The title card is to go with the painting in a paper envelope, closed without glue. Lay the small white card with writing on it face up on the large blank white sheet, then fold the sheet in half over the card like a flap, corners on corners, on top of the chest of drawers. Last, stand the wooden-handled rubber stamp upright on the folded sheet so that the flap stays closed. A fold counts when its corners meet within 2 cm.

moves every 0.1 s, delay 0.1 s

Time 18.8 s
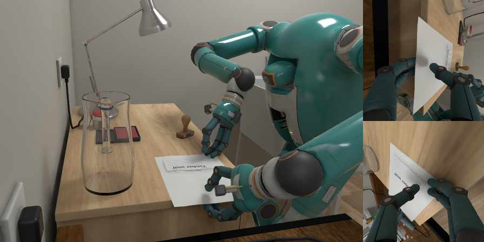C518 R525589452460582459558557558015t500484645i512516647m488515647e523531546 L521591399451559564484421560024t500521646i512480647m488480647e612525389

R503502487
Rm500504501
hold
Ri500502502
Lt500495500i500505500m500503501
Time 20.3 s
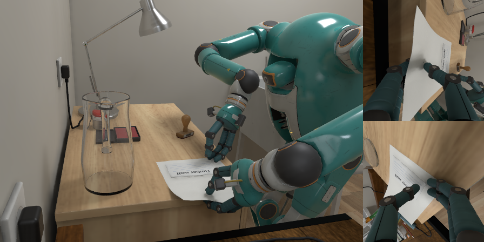C518 R527589447460582459558558558014t500484645i512515647m488515647e526531541 L521589399451562562483424563000t500509647i512492648m488492647e612523388

L500498500499500500500i500504498m500507499
Ri500502500 L499498501498500500500t500494497i500506497m500504498
L498493506492500498500t500490496i500508496m500506497
L498488511486500496500m500505497
L498486514484500496500
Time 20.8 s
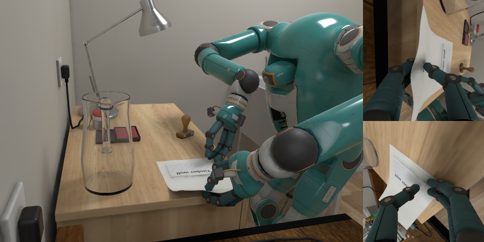C518 R527589447460582459558557558014t500484645i512515646m488515647e526531541 L520587400453569555481431570000t500508647i512494648m488494648e613519388

L497486515483500496500
Rm500503501 L497487516482501495500
L497489517482501495500
L497490518482500495500
Ri500501501 L497492517482500495500
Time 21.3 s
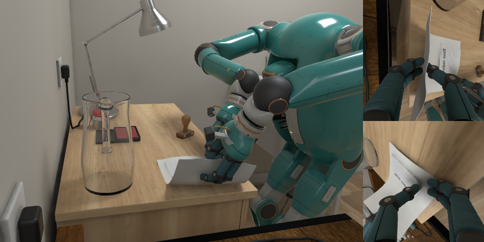C518 R527589447460582459558557558015t500484645i512516646m488515647e526531541 L518580407460587530476459588000t500507647i512494648m488492648e614506388

L496493517482500495500
L496494518482501494500
L496496518482501494500e475494507
R500502499 L496497518482500495500e473497508
L496498518482500495500e470500510
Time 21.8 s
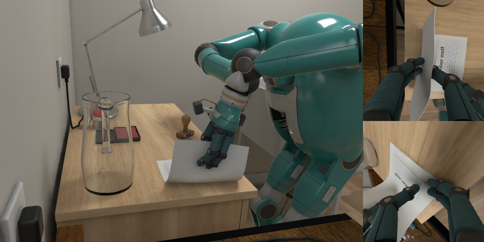C518 R527589447460582459558557558014t500484645i512515647m488515647e526531541 L516576415468595499474493596000t500507647i512494648m488491648e605502390

L496500519482500495500
L495501520481500495500
L495503520482500495500
L494505520484500496500
L495507520486500496500
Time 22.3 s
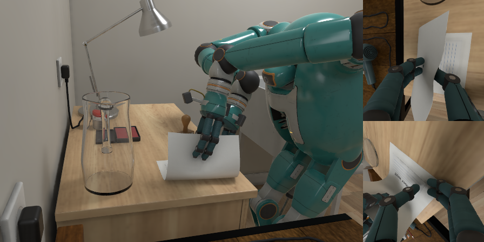C518 R527589447460582459558557558014t500484645i512515647m488515647e526531541 L514576425477591465475529592000t500508647i512494648m488492648e583504399

L495509520489500497500
Ri500501501 L495511519491500498500
L496512514496500499500
L498512509502500500500
Rt500500501 L499513505506500501500
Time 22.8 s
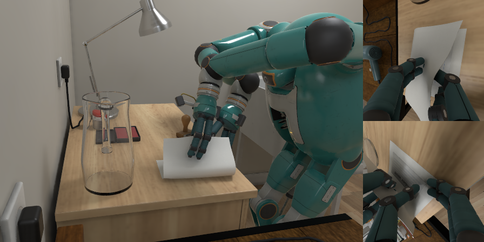C518 R527589447460582459558558558014t500484645i512515647m488515647e526531541 L512581433480587455476540588000t500508647i512494648m488492648e572508406

L499513502507500502500
L500514501509500502500
L500514500510500502500
L501510499507500502500
Rm500504501
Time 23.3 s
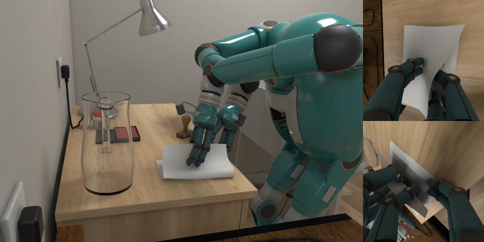C518 R527589447460582459558558558014t500484646i512515647m488515646e526531541 L511587434477592467474527593000t500508647i512494648m488493647e576511403

Ri500502501
L500502499
R500501500 L500502499501500500500i500507497m500506498
R502498503t500500499 L500502500503500500500t500501498i500498499m500497500
R504494508 L500502501505500500500t500519500i500480500m500480501
R507493517i500502500m500503501 L501502501506500501500t500526499i500475499m500472500
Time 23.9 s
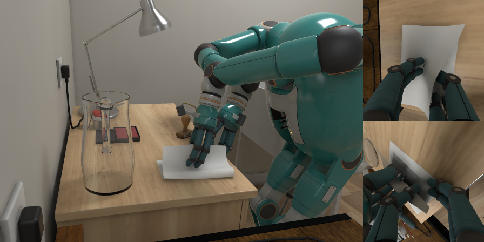C518 R527588448460582459558557558015t500484645i512516647m488517647e525531541 L511587435476592470474524594001t500510647i512493647m488491647e577511403

R509494524i500500499m500499500 L500502502506500502500t500527499i500471500m500472500
R509493524i500499499m500497499 L500504501506500500500t500527498i500480499m500473499
R507488519 L499504500506500499500t500522498m500479498
R504481511t500500501 L500504500506499498500t500517498m500484498
R501479504 L499502501506499497500t500503500
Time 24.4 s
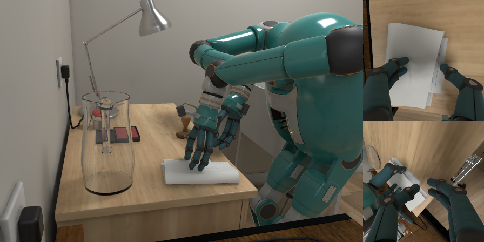C518 R531583459460582459558558558015t500484645i512516647m488516647e521529549 L511587436475595480474513596070t500546644i512462647m488456646e580511400

R500486500 L499500502506500497500t500495501m500496499
L499500502506500497500t500492502m500501500
L499500501506499497500t500494501m500503501
R500501500 L498500501507499497500m500505502
L498500502507500497500m500507502
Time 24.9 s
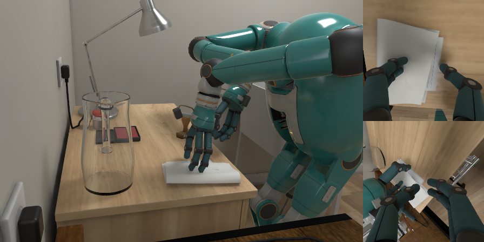C518 R531578459460582459558557558015t500484646i512516647m488515646e520526549 L510587437481598491474504596069t500542645i512460647m488451645e581511400

L498500502506500498500m500508501
L499500503506500498500m500509501
L499501502507500497500m500508500
L499501502506500497500m500507500
L498500503505500497500m500505500
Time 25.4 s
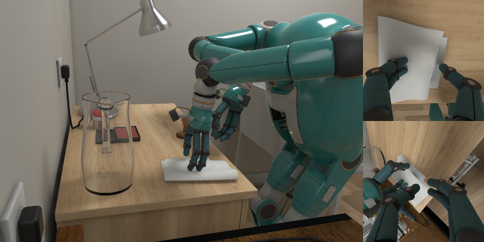C518 R531578459460582459558558558015t500484646i512516647m488515646e520526550 L510587439487599504474493596063t500541645i512460647m488461646e581512400

L498500503503501496500
R499500498 L498500503502501496500
R497502490 L498500502501500496500e493498505
R495504481 L499501502501500496500m500500501
R494505476500501500500 L499501503501500496500
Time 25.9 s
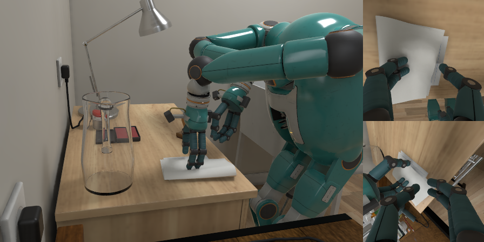C518 R531578456460582459558557558014t500484646i512516647m488515646e521526548 L509586440493600507474491596062t500541645i512460647m488463646e579512401

R493507476 L499501503501500496500m500499500
R495511482500501500500 Lm500499500
R497515489 L499501500m500498500
R498515495
R499513499 Li500501500m500498500
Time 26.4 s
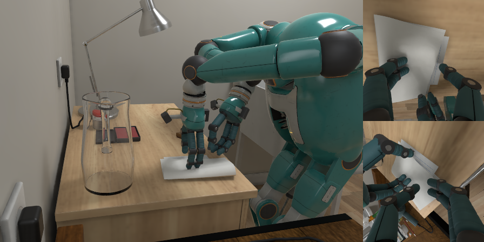C518 R528584447459582460558557557014t500484646i512516647m488515646e525528540 L509587441498600508473491596063t500541645i512460647m488462647e576513403

R500512500 Lm500498500
R500510500
Lm500498500
R500502500
Li500501500
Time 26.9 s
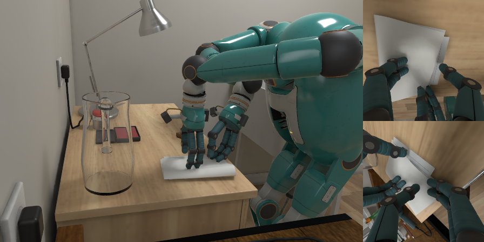C518 R528588447459582460558557557014t500484646i512515646m488515646e526531540 L509586441497600508473491596064t500541645i512460647m488461647e576513403

hold
Rm500501501 L500500500t500496500i500505500m500504500
L500494497501501500500t500488500i500512500m500512500
L499489493503501500500t500488500i500512500m500512500
Ri500501501 L496491487507502501500t500488500i500512500m500512500
L493496482511502502500t500498500i500502500m500502500
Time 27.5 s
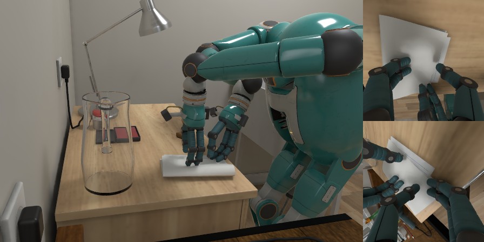C518 R528589447459582460558557557013t500484646i512515646m488514646e526531540 L509584440498599510474490596046t500532646i512468647m488469647e577512402

Rm500502501 L491498480514503503500t500495499i500503499m500504499
Rm500503501 L490498479515503503500t500499500i500501500m500501500
Ri500501500 L490499479514503503500t500495499i500503500m500504499
L491500480513504503500t500498500i500501501m500502500
L492501482513504503500
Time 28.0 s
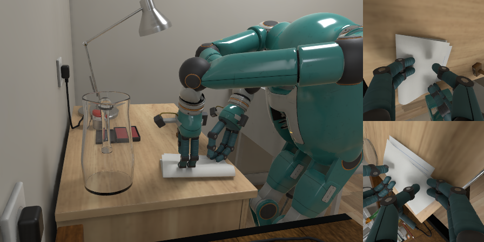C518 R528589447459582460558557557013t500484646i512515647m488514646e526531540 L505582430494594534481465592033t500526645i512475646m488475646e582516399

Rm500504501 L493503484512503503500t500496500i500502500m500503500
L495507490507502502500t500499500i500501500m500500501
L498510495t500500501m500498501
L499512498500500500500
Rm500505501 L499513499m500494501
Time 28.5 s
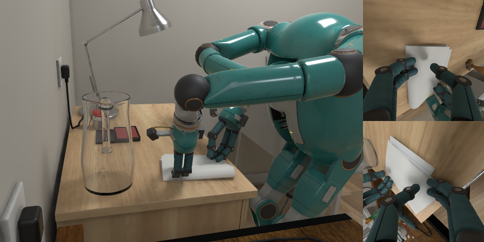C518 R528589447459582460558557557013t500484646i512515646m488514646e526531540 L502584424492586550487450585026t500523645i512477646m488482645e580522401

L500510499t500501500m500492502
L500504499m500491503
L501492500i500498501m500489503
L505482500m500488503
Rm500505502 L518484502m500489503
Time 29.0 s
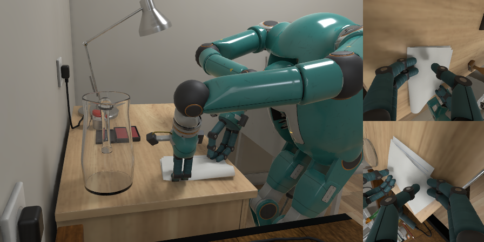C518 R528589447459582460558557557013t500484646i512515646m488514646e526531540 L502586424492586550486450585028t500524646i512478646m488481646e580522401

Rm500505502 L531492505m500493501
L532502505501500499500
L524509504m500500499
L513516502m500502500
L505519502m500505500
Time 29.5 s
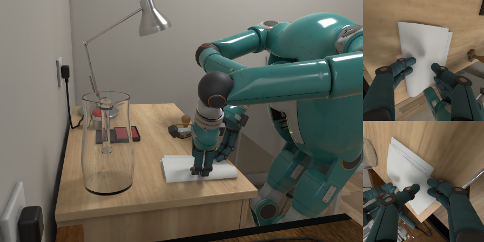C518 R528588447459582460558557558014t500484646i512515647m488516647e526531540 L515583425492587549486450586034t500524646i512477647m488469647e593519394

L502515502m500505500
L501506502m500503500
L502495503m500502501e501494499
L506485504i500497501m500502501
L518485504i500497501
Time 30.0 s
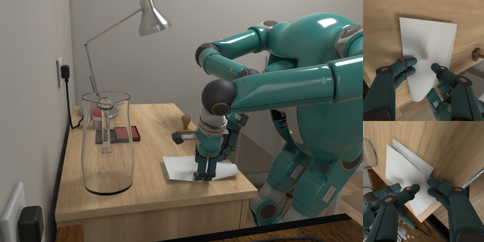C518 R528589447459582460559557558014t500484646i512515647m488515646e526531540 L516584426492587549486450586030t500524646i512478646m488476647e594517393

L531492505i500499500
L532502504m500501500
Rm500504502 L524509503
L513515502m500499500
L505518500
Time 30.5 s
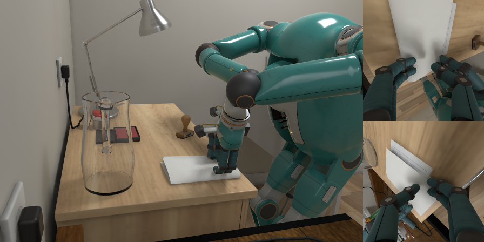C518 R528588447459582460558557557014t500484646i512515647m488515647e526531540 L528583428492587549486450586030t500524646i512477646m488478647e605513389

Rm500503501 L501516500i500499501
Rm500503501 Lm500495501
Lm500494501
Rm500503501 Lm500492502
Li500497502m500491502
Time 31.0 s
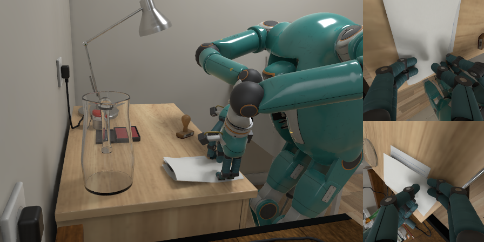C518 R528588447459582460558557558014t500484646i512515647m488515647e526531540 L529587428492587549486450586027t500524646i512479646m488482645e606515389

R498500500t500496500i500503500m500507501 Li500496502m500490502
R494495509t500488499i500512500m500517500
R489488519t500480499i500520500m500528499 Lm500489502
R486483526t500484500i500517500m500527498 Li500495502
R484483527500500499500m500512499 Li500494502m500489503
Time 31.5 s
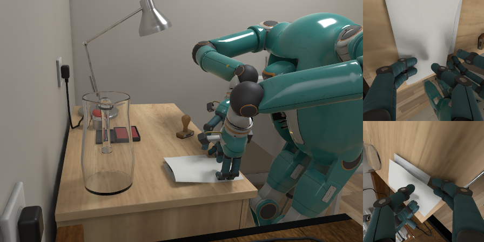C518 R524584454459582460558558557050t500467645i512531647m488538647e522528547 L529587428492587549486450586028t500524646i512479646m488479646e606515389

R484489519498503494500m500498500
R485495510497505489500m500493501 L500503500i500494502m500489503
R488499504496506485500 L500495500
R489500501495507483500 L500485499i500494502
R489501500495508482500 L500477496
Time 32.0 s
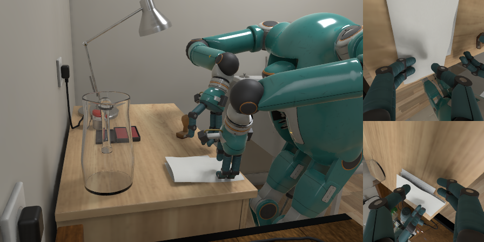C518 R517581460473587458574546548054t500464646i512535647m488536647e517529558 L530583428492587549486450586034t500524646i512474648m488473648e606513389

R489502499495508482500m500499500 L500475491i500499500
R488503498495508482500 L501474478i500503499m500503499
R488504498495508482500 L502474467i500504498m500507498
R489504498495508482500 L503474460m500508499
R489504499495508482500 L504475460m500505499
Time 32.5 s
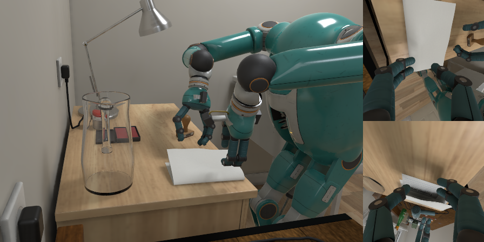C518 R512582459495589454591523534054t500464646i512535647m488535647e518533560 L531571417492587549486450586033t500524646i512476647m488473647e609509389

R489504499495508482500 L503478466
R489505498495508482500 L503483473e501491501
R489505498495507483500 L501491484e500493501
R490503498495506485500 Le499499500
R494504500497504491500
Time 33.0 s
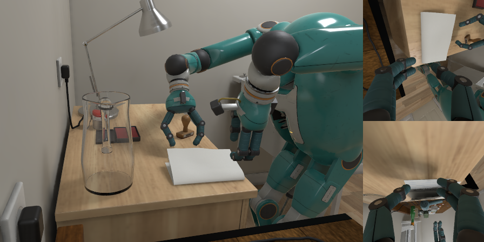C518 R507585457518582445598491519054t500464646i512535647m488535647e520540560 L532562403492586550486450585031t500524646i512477646m488476647e610505389

R497500500499502497500
R500499500 L501499500
hold
hold
hold
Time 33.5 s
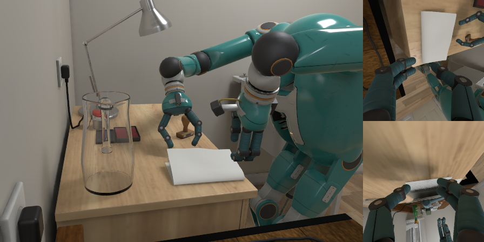C518 R506584457519581444598489517054t500464646i512535647m488535647e520540560 L533562403492587549487450586031t500524646i512477646m488476647e611505388

L499501500
hold
L500501500
R500500500
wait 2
R508501501503497500500
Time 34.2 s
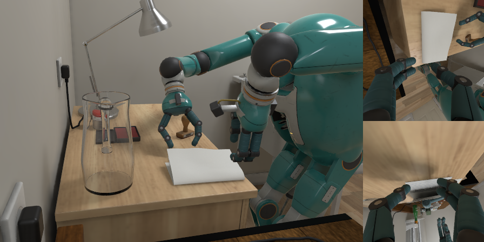C518 R506584457519581444598489517054t500464646i512535647m488535647e520540560 L532562403492587549487450586031t500524646i512477646m488476647e610505389

R516502501506494501500
R520502501507492501500
R520503501507492500500
R517503501507493500500
R513504501506494500500
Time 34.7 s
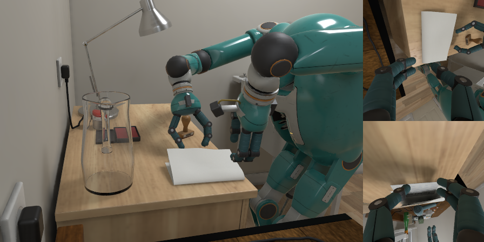C518 R515586458524586456595487527054t500464646i512535647m488535647e520539557 L532562403492587549486450586031t500524646i512477646m488476647e610505389

R508506500
R504507499501499500500
R501508499
R500507499
R500505499
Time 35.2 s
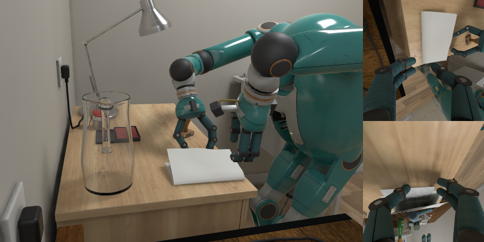C518 R518589458526588460594487531054t500465646i512535647m488535647e521539554 L532562403492587549486450586031t500524646i512477646m488476647e610505389

Rt500499500
hold
Rt500498500
hold
R501500498
R501498496t500497501
R502498493
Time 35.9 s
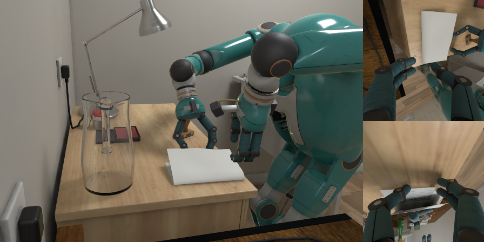C518 R518589458525588460594487531054t500465645i512535647m488535647e521539554 L533562403492587549486450586031t500524646i512477646m488476647e610505388

R502498491t500499500
R502499490t500501500
R502499488
R502499488
R502499488
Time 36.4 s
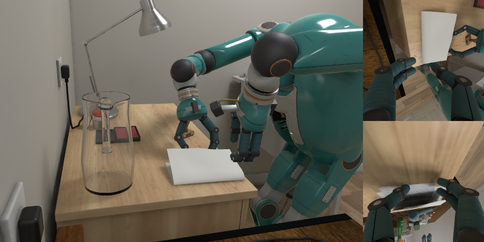C518 R519588453526588460594486531055t500463646i512535647m488535647e523538549 L532562403492587549486450586031t500524646i512477646m488476647e610505389

R502500490
R502500491
R501500492
R501500493
hold
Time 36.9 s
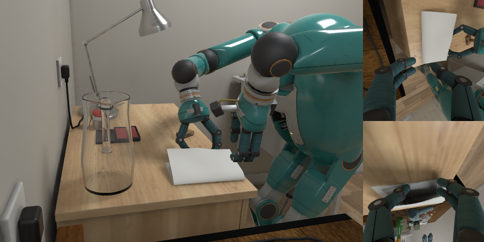C518 R520588447526588460594486531055t500464646i512535647m488535647e526536542 L532562403492587549486450586031t500524646i512477646m488476647e610505389

hold
hold
R500498503
R500497506e497497507
R501497511499501500500
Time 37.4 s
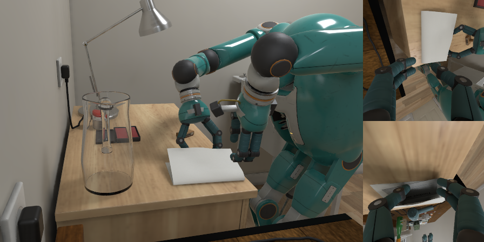C518 R520588447526588460594487531055t500464646i512535647m488535647e526536542 L532562403492587549486450586031t500524646i512477646m488476647e610505389

R504498516498503499500
R512501517496506498500
R520500513494508498500
R524502507493510498500
R523503502493510497500
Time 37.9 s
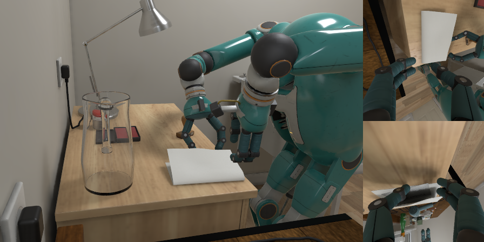C518 R525587454524585453596486524055t500464646i512535647m488535647e522541556 L532562403492587550486450585031t500524646i512477646m488476647e610505389

R517503498495507497500
R510503494497504499500
R506502491
R504501489
R502500488
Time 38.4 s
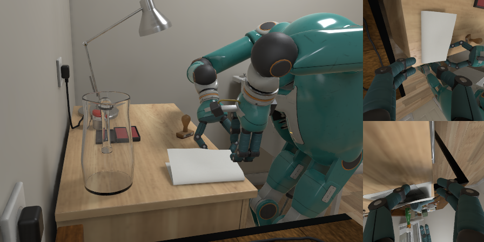C518 R533588452520581444598485514055t500464646i512535647m488535647e523546559 L532562403492587549486450586031t500524646i512477646m488476647e610505389

R502500488
R502500489
R501500491
R501500495
hold
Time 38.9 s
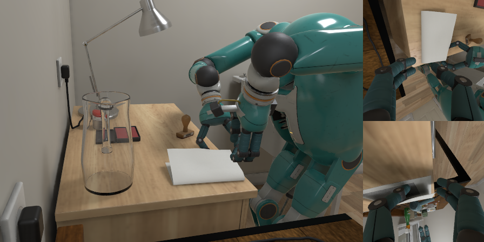C518 R534588447520581444598485514055t500464646i512535647m488535647e525546554 L532562403492587549486450586031t500524646i512477646m488476647e610505389

hold
R499496506
R497492512
R496488520
R494485527
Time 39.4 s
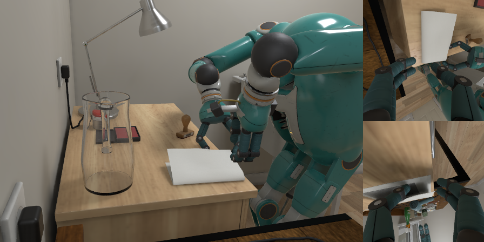C518 R534586449520581444598485514055t500464646i512535647m488535647e524545556 L532562403492587550486450585031t500524646i512477646m488476647e610505389

R493481532500504501500e488491533
R491476536499509504500
R490472538498512506500
R489470540498513506500
R487469541499514506500
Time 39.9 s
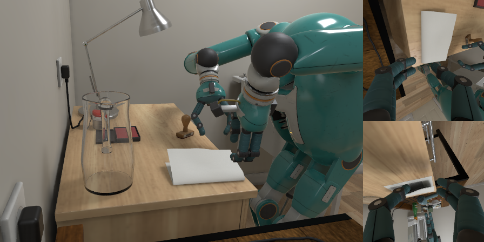C518 R528573469507580441600492500055t500464646i512535647m488535647e517539579 L532562403492587550486450585031t500524646i512477646m488476647e610505389

R486473541499514506500
R484482541499510505500
R483493539499505503500
R481502537500502501500
R480507534
